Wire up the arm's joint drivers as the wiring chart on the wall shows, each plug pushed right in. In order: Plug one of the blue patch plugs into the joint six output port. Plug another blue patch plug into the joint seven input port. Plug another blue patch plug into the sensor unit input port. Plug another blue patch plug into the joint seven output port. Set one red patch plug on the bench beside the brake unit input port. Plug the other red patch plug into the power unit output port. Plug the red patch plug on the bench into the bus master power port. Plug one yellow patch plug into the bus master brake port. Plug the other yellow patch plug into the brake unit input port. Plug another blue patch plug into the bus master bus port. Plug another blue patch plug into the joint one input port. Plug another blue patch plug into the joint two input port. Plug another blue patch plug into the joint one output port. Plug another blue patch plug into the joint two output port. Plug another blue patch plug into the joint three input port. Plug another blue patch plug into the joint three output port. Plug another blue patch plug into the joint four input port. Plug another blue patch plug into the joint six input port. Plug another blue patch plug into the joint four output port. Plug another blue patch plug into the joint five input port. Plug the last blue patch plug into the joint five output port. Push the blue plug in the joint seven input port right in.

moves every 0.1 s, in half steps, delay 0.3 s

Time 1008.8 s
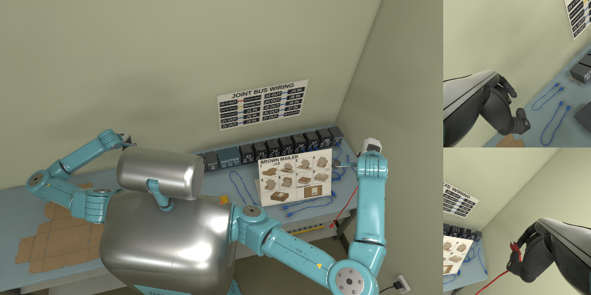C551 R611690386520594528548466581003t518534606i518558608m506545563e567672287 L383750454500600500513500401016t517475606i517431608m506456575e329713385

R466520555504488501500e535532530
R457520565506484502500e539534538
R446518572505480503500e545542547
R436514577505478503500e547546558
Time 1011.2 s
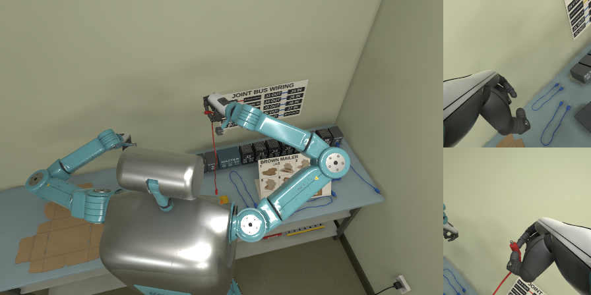C551 R480676432456583533462449577003t518534607i518558608m506545563e575674373 L383750454500600500513500401016t517475606i517431608m506456575e328713385

hold
R500500500
Rm500500501
hold
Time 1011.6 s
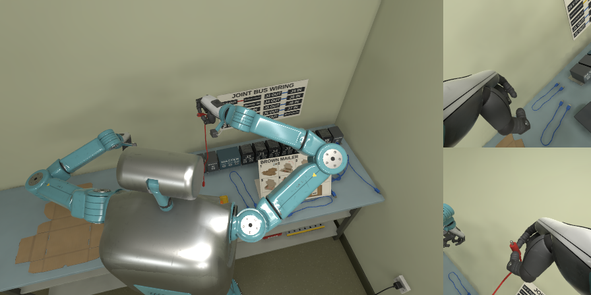C551 R476676430454583532460449576003t518534607i518558608m506545562e574672374 L383750454500600500513500401016t517475606i517431608m506456575e328713385

hold
hold
hold
hold
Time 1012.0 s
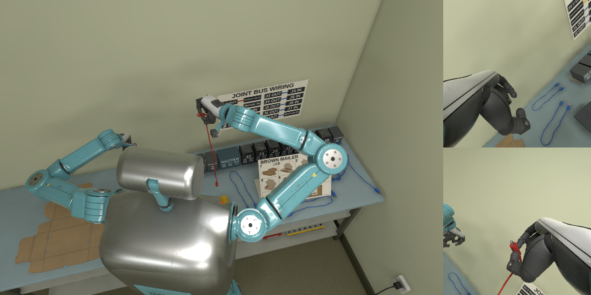C551 R476676430454583532460449576003t518534606i518558608m506545562e574672374 L383750454500600500513500401016t517475606i517431608m506456575e328713385

hold
hold
R498502503
R494506505500502500500
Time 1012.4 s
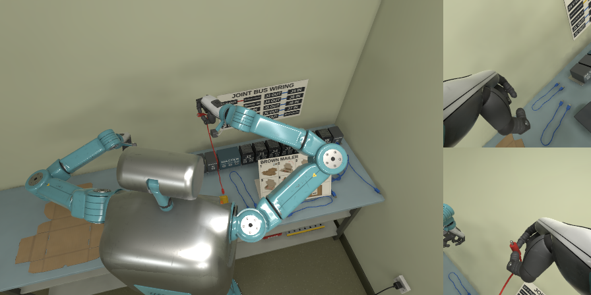C551 R476676430454583531460449576003t518534606i518558608m506545563e574672374 L383750454500600500513500401016t517475606i517431608m506456575e328713385

R490512510
R488514514500502500500
R486516517500504500500
R482520519498504499500
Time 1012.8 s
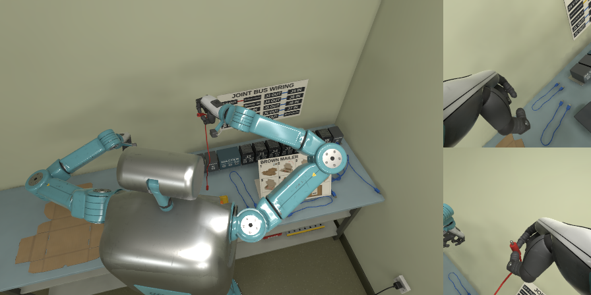C551 R476676431454583532461449576003t518534606i518558608m506545563e574672375 L383750454500600500513500401016t517475606i517431608m506456575e328713385

R478524524498506499500
R475528529500506497500
R471532531500506497500
R469536534498506499500
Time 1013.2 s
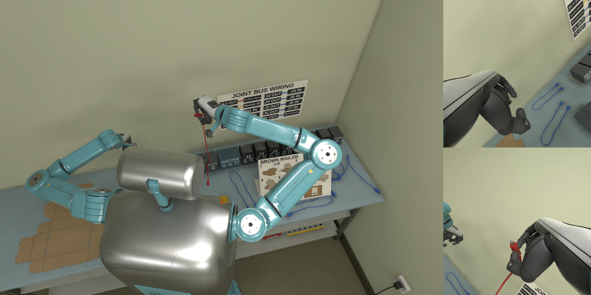C551 R472680434455583532462449577003t518534606i518558608m506545563e571673379 L383750454500600500513500401016t517475606i517431608m506456575e328713385

R466540537498508499500
R464542541500508497500
R459546544500510497500
R457550548500510497500t500506498e448512542
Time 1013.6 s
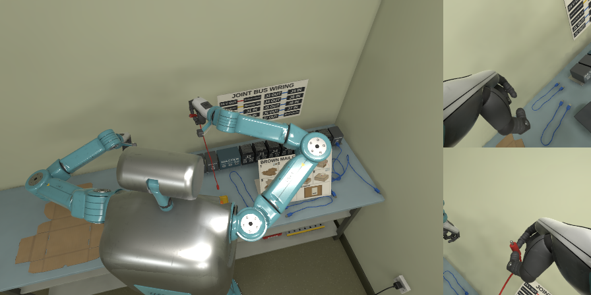C551 R466687441458584533465451580003t518534606i518558608m506545563e565674386 L383750454500600500513500401016t517475606i517431608m506456575e328713385

R457552548500510497500
R457548548500510497500t501507497i502493496
R459546544498508499500t501508496i502492495
R461544541498508499500t501510495i502491494
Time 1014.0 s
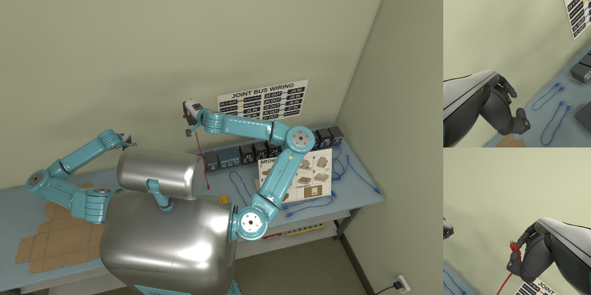C551 R458697451462586535469453583003t518534606i518558608m506545563e555677395 L383750454500600500513500401016t517475606i517431608m506456575e328713385

R463540538500508497500t501511495i501490494
R467538536500508497500t501512494i501489493
R472534532498506499500
R475530529500506500500t501510495i502490494e464512513
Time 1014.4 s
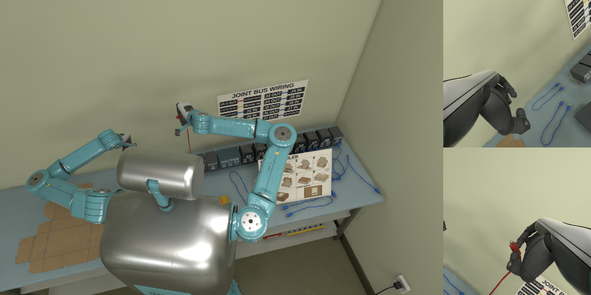C551 R449707460465587536474454585003t518534606i519558608m506545563e543682403 L383750454500600500513500401016t517475606i517431608m506456575e328713385

R478524524501506498500t501509496i502491495
R481520521t500505497i501495497
R483518517498502499500
R485516514498502499500
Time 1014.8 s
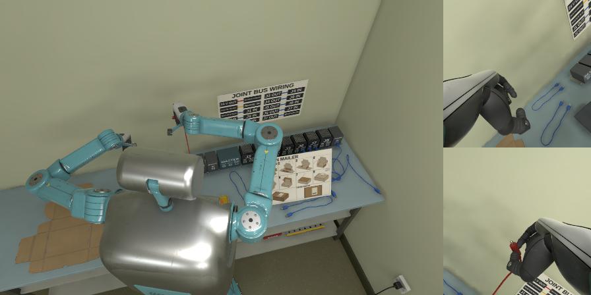C551 R443715468468588537478456587003t518534607i518558608m506545563e534685407 L383750454500600500513500401016t517475606i517431608m506456575e328713385

R490512510500504500500t500505498
R494508508
hold
hold
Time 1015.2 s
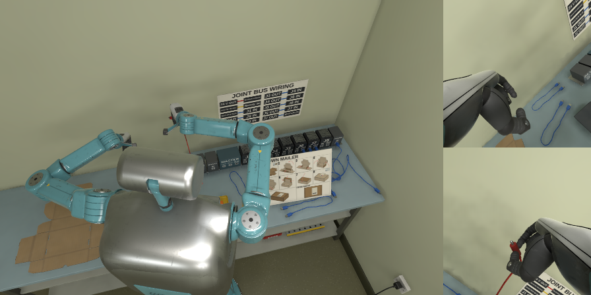C551 R439719471470588537479456588003t518534606i518558608m506545563e528687408 L383750454500600500513500401016t517475606i517431608m506456575e328713385

R500500500
hold
hold
hold
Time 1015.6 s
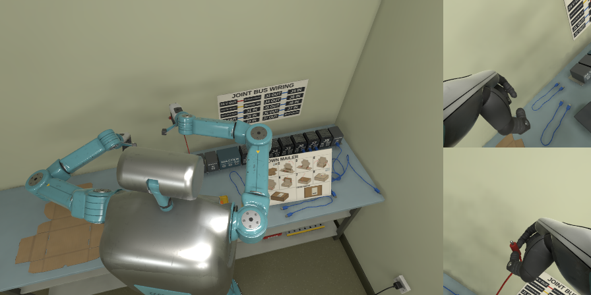C551 R438720473471588537480456588003t518534606i518558608m506545563e527688409 L383750454500600500513500401016t517475606i517431608m506456575e328713385

hold
hold
hold
hold
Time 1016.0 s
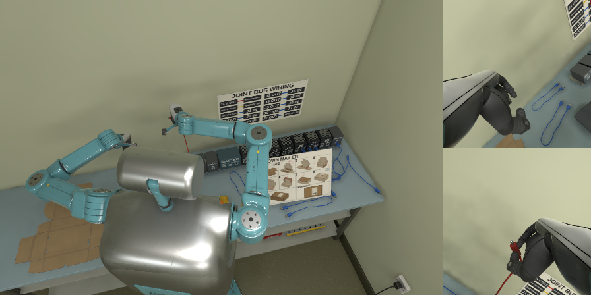C551 R438720473471588537480456588003t518534606i518558608m506545563e527688409 L383750454500600500513500401016t517475606i517431608m506456575e328713385

hold
hold
hold
hold
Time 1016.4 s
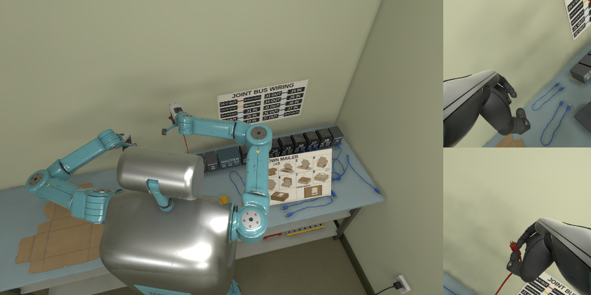C551 R438720473471588537480456588003t518534606i518558608m506545563e527688409 L383750454500600500513500401016t517475606i517431608m506456575e328713385

hold
hold
hold
hold
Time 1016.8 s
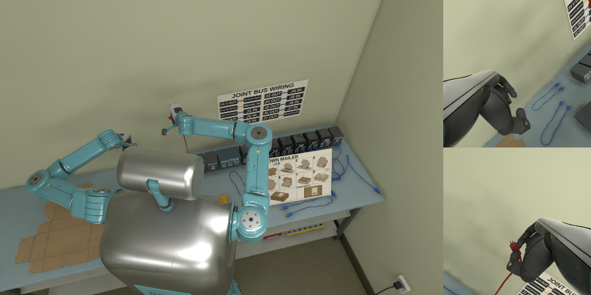C551 R438720473471588537480456588003t518534606i518558608m506545563e527688409 L383750454500600500513500401016t517475606i517431608m506456575e328713385

hold
hold
hold
hold
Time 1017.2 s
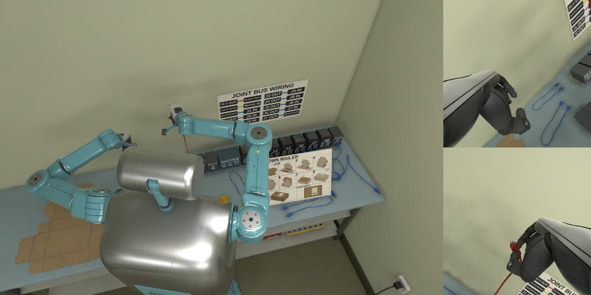C551 R438720473471588537480456588003t518534606i518558608m506545563e527688409 L383750454500600500513500401016t517475606i517431608m506456575e328713385

hold
hold
hold
hold
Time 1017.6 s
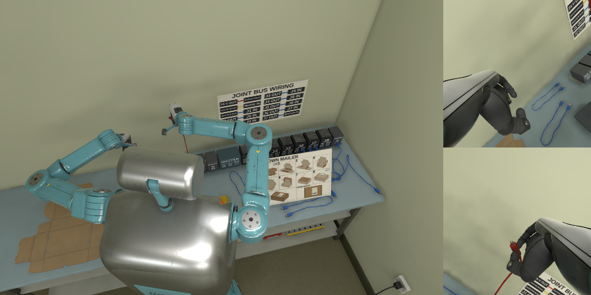C551 R438720473471588537480456588003t518534606i518558608m506545563e527688409 L383750454500600500513500401016t517475606i517431608m506456575e328713385

hold
hold
hold
hold
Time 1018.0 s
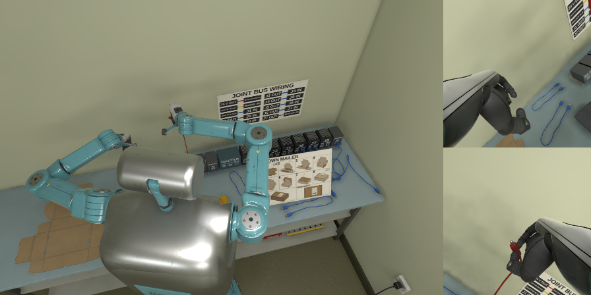C551 R438720473471588537480456588003t518534606i518558608m506545563e527688409 L383750454500600500513500401016t517475606i517431608m506456575e328713385

hold
hold
hold
hold
